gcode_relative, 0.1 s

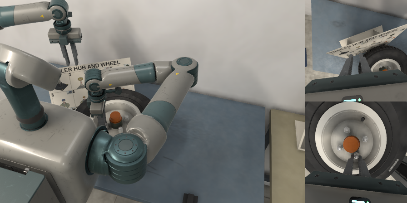R 381 9 159, 0 0 -100, -96 -29 0, 18. L 561 221 322, 0 0 -100, 34 -94 0, 27. Base. Camera -279 -412 1086, 67 20 -72, 29 -96 1

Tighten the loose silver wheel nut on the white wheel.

T1 G91 G1 X0.5 Y0.1 Z0.0 A0.0 B0.0 C-6.3 S0.1
